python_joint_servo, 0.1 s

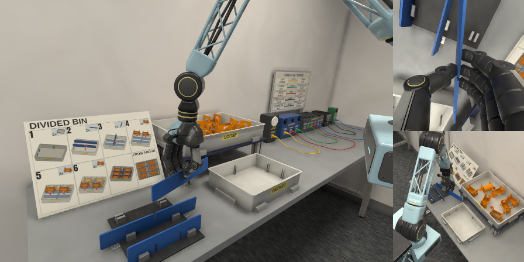R joints -16 40 5 114 -8 22 26, 630 212 123, 6 2 -100, 100 2 6, 0, tips 0 -12 175, 30 10 178, 0 9 177, -30 8 177. Torso joints 603. Camera 232 717 454, 54 -79 -28, -82 -58 4
arm.servo_j([-0.279, 0.702, 0.092, 1.997, -0.146, 0.388, 0.461])
arm.gripper.move(0.000)
arm.move_thumb(0.000, -0.012, 0.175)
arm.move_index(0.030, 0.010, 0.178)
arm.move_middle(0.000, 0.009, 0.177)
arm.move_ring(-0.030, 0.008, 0.177)
torso.move(0.603)

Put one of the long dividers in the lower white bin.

arm.servo_j([-0.237, 0.647, 0.090, 2.060, -0.137, 0.375, 0.448])
arm.move_thumb(0.000, 0.011, 0.163)
arm.move_index(0.030, -0.004, 0.172)
arm.move_middle(0.000, -0.003, 0.172)
arm.move_ring(-0.030, -0.004, 0.172)
